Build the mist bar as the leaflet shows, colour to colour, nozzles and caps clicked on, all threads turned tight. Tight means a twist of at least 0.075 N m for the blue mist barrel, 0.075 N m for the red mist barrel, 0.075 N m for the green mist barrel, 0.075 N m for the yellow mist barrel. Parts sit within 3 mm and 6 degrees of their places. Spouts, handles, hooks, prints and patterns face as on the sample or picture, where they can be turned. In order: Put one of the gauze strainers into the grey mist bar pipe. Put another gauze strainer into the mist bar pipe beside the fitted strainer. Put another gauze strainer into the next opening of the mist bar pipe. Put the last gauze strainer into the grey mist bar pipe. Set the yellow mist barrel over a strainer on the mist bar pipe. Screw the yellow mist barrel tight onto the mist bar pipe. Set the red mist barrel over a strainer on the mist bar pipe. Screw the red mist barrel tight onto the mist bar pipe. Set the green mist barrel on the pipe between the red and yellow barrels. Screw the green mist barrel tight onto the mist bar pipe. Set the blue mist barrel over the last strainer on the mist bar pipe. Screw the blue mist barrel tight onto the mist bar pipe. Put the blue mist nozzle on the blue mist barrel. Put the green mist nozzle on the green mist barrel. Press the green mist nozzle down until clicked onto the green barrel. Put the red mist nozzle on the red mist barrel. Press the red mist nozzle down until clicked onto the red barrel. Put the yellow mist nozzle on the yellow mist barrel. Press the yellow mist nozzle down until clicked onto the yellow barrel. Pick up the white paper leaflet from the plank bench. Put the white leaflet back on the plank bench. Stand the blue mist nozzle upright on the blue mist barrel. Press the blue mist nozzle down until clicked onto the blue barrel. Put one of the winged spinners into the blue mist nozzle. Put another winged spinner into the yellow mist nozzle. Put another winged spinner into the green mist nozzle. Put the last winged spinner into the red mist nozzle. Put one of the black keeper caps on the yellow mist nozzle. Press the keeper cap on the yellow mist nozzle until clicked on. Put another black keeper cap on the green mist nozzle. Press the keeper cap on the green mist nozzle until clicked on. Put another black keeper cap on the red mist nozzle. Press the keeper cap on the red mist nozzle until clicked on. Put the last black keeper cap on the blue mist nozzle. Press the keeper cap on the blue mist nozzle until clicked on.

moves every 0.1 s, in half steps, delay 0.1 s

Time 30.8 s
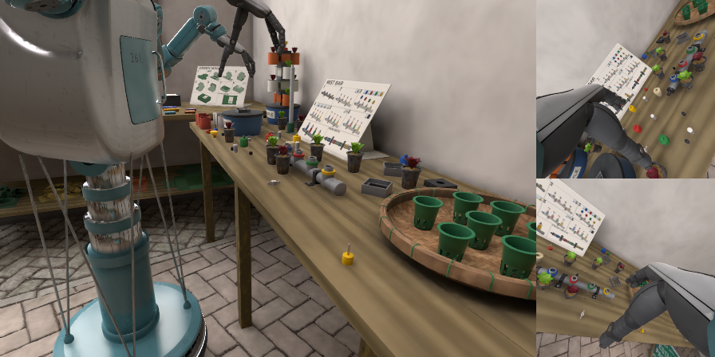C520 R492492455500600500600500500096t515488623i521606624m504606625e477445382 L470510559500600500400500500096t515512623i521394624m504394625e391503578

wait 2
L503502498
L510502496496498500500e510504501
L517504494493498500500e519508500
L524506489490498499500e523510499
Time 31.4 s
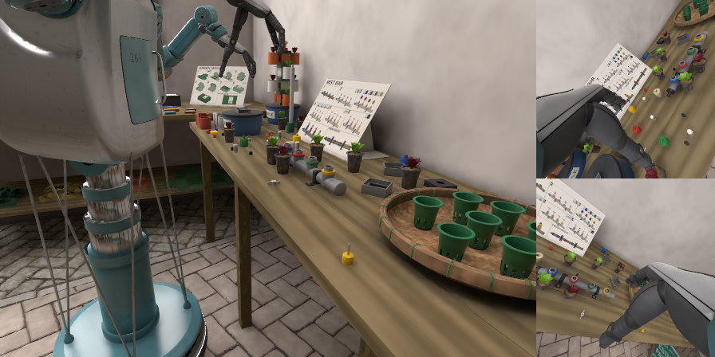C520 R492492455500600500600500500096t515488623i521606624m504606625e477445382 L472510558500600497400500500096t515512623i521394624m504394625e393504579

L529506486490498499500e529512498
L536506482488496500500e537512498
L541506479487496501500e544510498
L546506475487496501500e551508498
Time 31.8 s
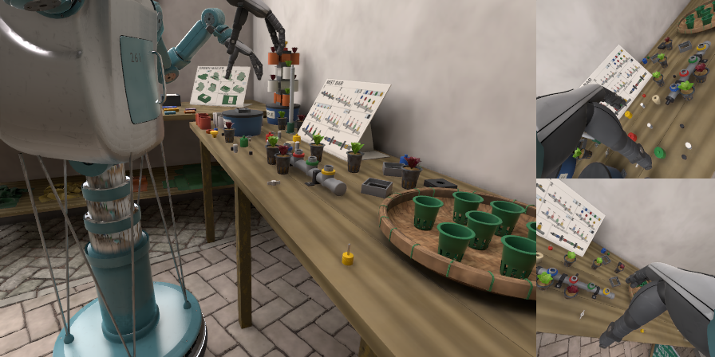C520 R492492455500600500600500500096t515488623i521606624m504606625e477444382 L480512554500599489400499497096t515512623i521394624m504394625e401506578

L549506473487496501500e553508497
L554506473489496502500e556504498
L557504471490494504500e560498497
L558504468490494504500e562494496
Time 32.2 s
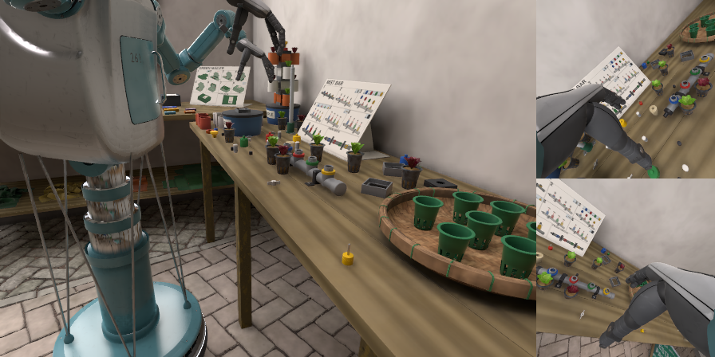C520 R492492455500600500600500500096t515488623i521606624m504606625e477444382 L491513547497598480400496494096t515512623i521394624m504394625e413506578

L558502468493494504500e562490496
L559500470498492504500e563484495
L558498475500490504500e562478496
L555498479502490503500e557472497
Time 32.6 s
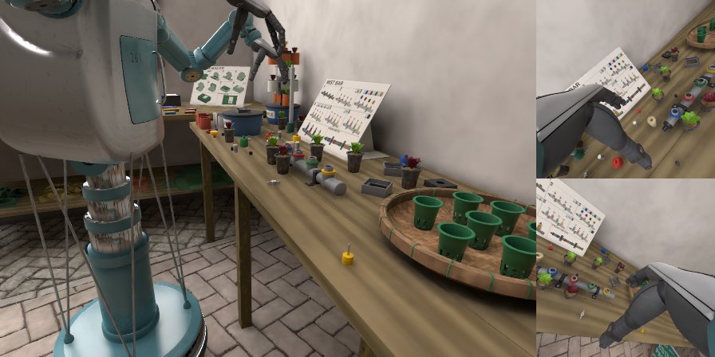C520 R492492455500600500600500500096t515488623i521606624m504606625e477445382 L504513541495597478401492488096t515512623i521394624m504394625e427503577

L554496485504488502500e553468497
L551494491507486503500e548464498
L548494498508486502500e544460498
L544492505510484501500e538458500
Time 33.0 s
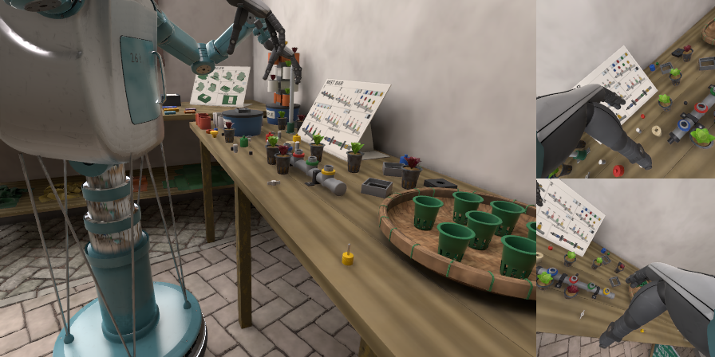C520 R492492455500600500600500500096t515488623i521606624m504606625e477445382 L515512539494598482403490478096t515512623i521394624m504394625e438495577

L541490512512482500500e533458500
L537488517513482499500e528458499
L533488522512482497500e522460500
L528486525512484497500e517462501
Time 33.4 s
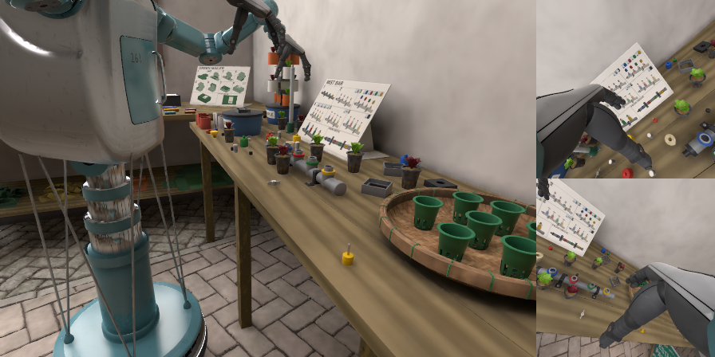C520 R492492455500600500600500500096t515488623i521606624m504606625e477445382 L522510542496599489406492466096t515512623i521394624m504394625e443488576

L524486527511484498500e514466500
L521486525510486496500e510470501
L515490524510488496500e507476500
L511490521508490497500e506478501
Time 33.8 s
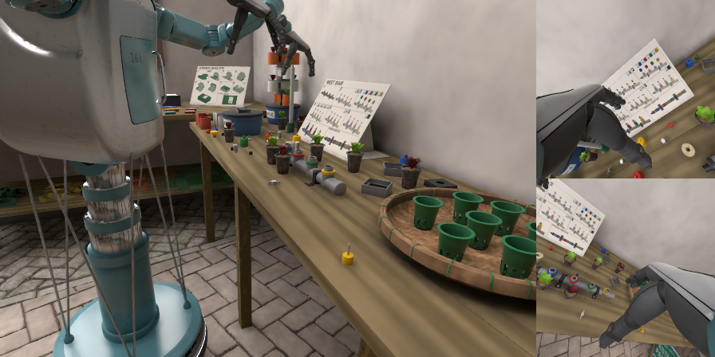C520 R492492455500600500600500500096t515488623i521606624m504606625e477445382 L528507548499600497411498454096t515512623i521394624m504394625e447479576

L508492516504492500500e504484500
L506494510502494499500e503490501
L503498505502498499500
hold
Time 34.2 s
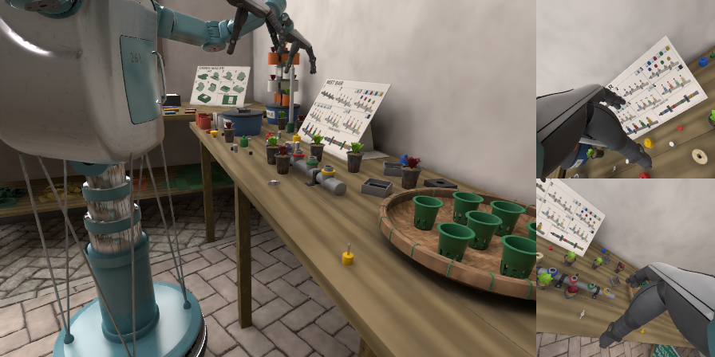C520 R492493455500600500600500500096t515488623i521606624m504606625e477445382 L529506551500600500413500450096t515512623i521394624m504394625e448477577

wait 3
Ri501500500
Ri502500500m501500500
Rm502500500
Rm502500500
hold
Ri501500500
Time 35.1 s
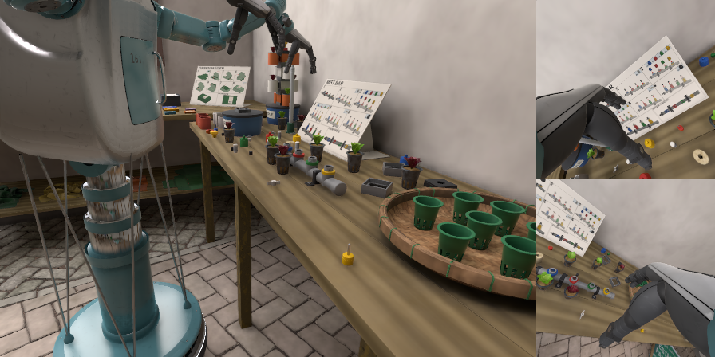C520 R492492455500600500600500500096t515488623i524605624m506606625e477445382 L529506551500600500413500451096t515512623i521394624m504394625e448477577

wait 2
R518506465t500505501i500492501m500494500
R536510430t500510501i500486501m500489500
R546512412t500512501i500486500m500488500
R547512411t500513500i500489500m500488500
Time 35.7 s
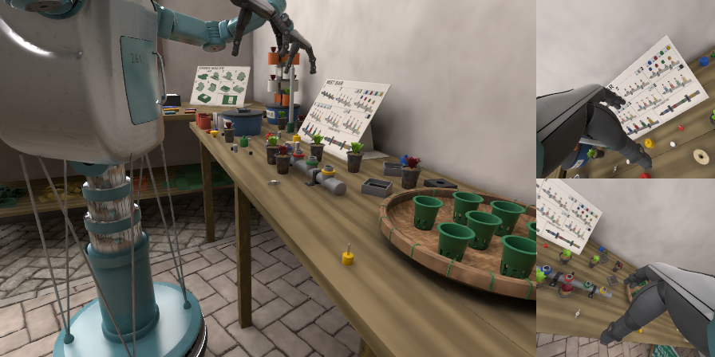C520 R497494445500600500600500500085t515496624i524594626m506598625e475448369 L529506551500600500413500451096t515512623i521394624m504394625e448477577

R547514411t500512500i500488500m500488500
R546514409t500512500i500488500m500488500
R547514406t500512500i500488500m500488500
R548512408t500511500i500489500m500488500
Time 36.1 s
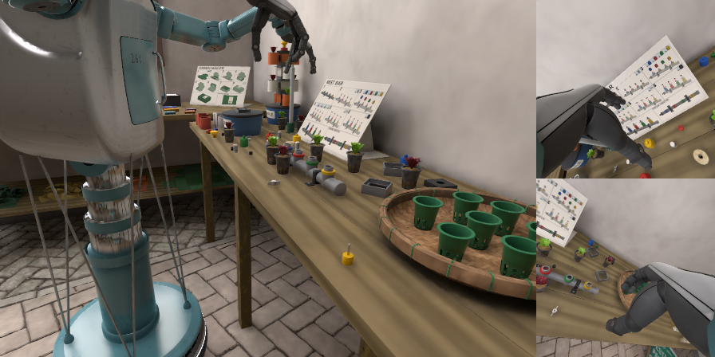C520 R507497425500600500600500500055t515511624i524579625m506583625e467453351 L529506551500600500413500451096t515512623i521394624m504394625e448477577

R547514411t500510500i500495500m500488500
R547512411t500508500i500496500m500495500
R546512409t500503500m500496500
R546512409t500499500i500499500m500499500
